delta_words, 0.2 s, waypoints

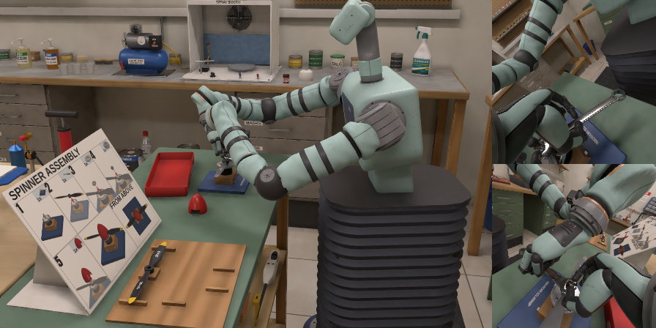R -71 586 1565, 40 91 -6, -15 0 -99, 4, tips 15 28 91, 15 51 91, 5 36 63. L -10 605 1540, 8 99 -9, -42 -4 -91, 3, tips 17 -27 91, 17 -48 92, 5 -38 53. Base. Camera 683, 0 36 93, 100 1 0

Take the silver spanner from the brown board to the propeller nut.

R down 1 tipaway 0t500500500i500500500m500499500 L up 5 close 3t501490495i500509495m500500500 B500500500
